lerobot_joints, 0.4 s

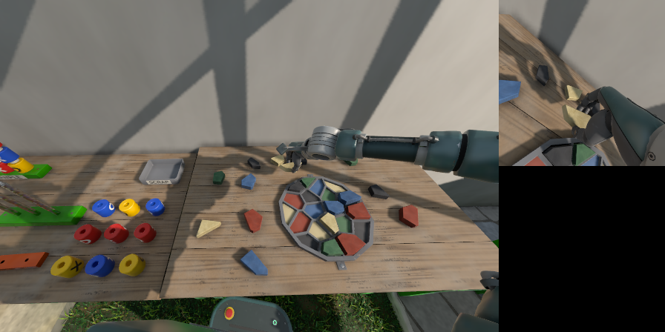R joints 107 41 -121 107 59 -46 68, 579 -87 78, 0 1 -100, 97 25 0, 29, tips 15 25 124, 23 67 125, 6 70 125, -10 43 56, -22 42 51. Torso joints 609. Base. Camera 132 8 549, 66 10 -74, 15 -99 0
{"j1.pos": 106.5, "j2.pos": 41.3, "j3.pos": -121.2, "j4.pos": 107.2, "j5.pos": 59.2, "j6.pos": -46.3, "j7.pos": 67.9, "grip.pos": 30, "thumb_x.pos": 15.0, "thumb_y.pos": 24.8, "thumb_z.pos": 124.3, "index_x.pos": 23.0, "index_y.pos": 67.4, "index_z.pos": 125.2, "middle_x.pos": 6.0, "middle_y.pos": 70.2, "middle_z.pos": 125.2, "ring_x.pos": -10.0, "ring_y.pos": 42.6, "ring_z.pos": 56.1, "little_x.pos": -21.9, "little_y.pos": 42.0, "little_z.pos": 50.9, "t1.pos": 609.3, "forward.pos": 0.0, "left.pos": 0.0, "turn_left.pos": 0.0}

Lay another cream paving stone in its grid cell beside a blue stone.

{"j1.pos": 109.0, "j2.pos": 52.6, "j3.pos": -124.4, "j4.pos": 113.6, "j5.pos": 52.6, "j6.pos": -63.3, "j7.pos": 91.3, "grip.pos": 14, "thumb_x.pos": 16.2, "thumb_y.pos": 46.0, "thumb_z.pos": 118.2, "index_x.pos": 21.9, "index_y.pos": 56.5, "index_z.pos": 122.3, "middle_x.pos": 5.7, "middle_y.pos": 59.2, "middle_z.pos": 121.2, "ring_x.pos": -10.1, "ring_y.pos": 42.9, "ring_z.pos": 56.0, "little_x.pos": -21.4, "little_y.pos": 41.8, "little_z.pos": 51.3, "t1.pos": 609.0, "forward.pos": 0.0, "left.pos": -0.1, "turn_left.pos": 0.0}
